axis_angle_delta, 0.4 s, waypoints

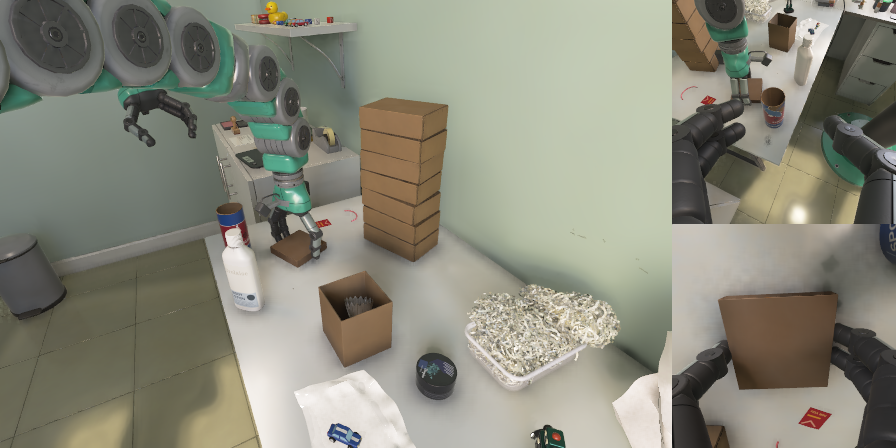R 621 295 16, 0 0 -100, -42 91 0, 82, tips 0 -53 145, 12 47 147, -12 47 146. L 431 462 251, 31 -76 -57, -93 -38 0, 71, tips 0 44 145, 12 -43 147, -12 -43 147. Camera 458 -348 458, 32 80 -52, 91 -40 -6

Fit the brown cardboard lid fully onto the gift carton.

right position: 0.1 -2.5 3.4; rotation: 0.01 -0.02 -1.00 1.7; gripper: 6.7; thumb: 0.0 0.7 0.0; index: 0.0 -0.4 0.0; middle: 0.0 -0.6 0.0
left position: 0.0 0.0 0.0; gripper: 7.1; thumb: 0.0 0.1 0.0; index: 0.0 0.0 0.0; middle: 0.0 0.0 0.0
